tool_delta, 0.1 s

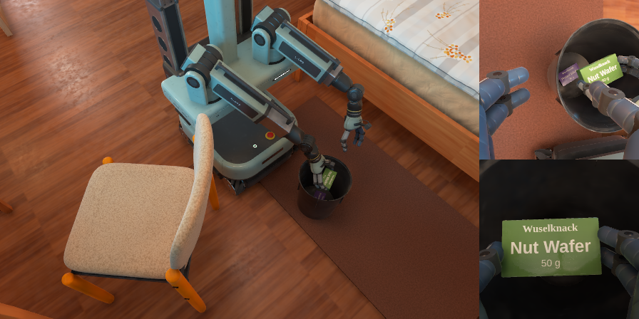R 338 1417 746, 45 86 -24, -47 0 -88, 90, tips 0 -62 145, 12 45 146, -12 45 146. L 438 1292 846, 6 89 -45, -80 -23 -55, 60, tips 0 39 145, 12 -38 146, -12 -38 146. Camera 1681, -4 85 52, 100 4 0

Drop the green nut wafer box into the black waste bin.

R501500498500500500493t500500501i500500501m500500501 L499500500500500500501t500501500i500500500m500500500
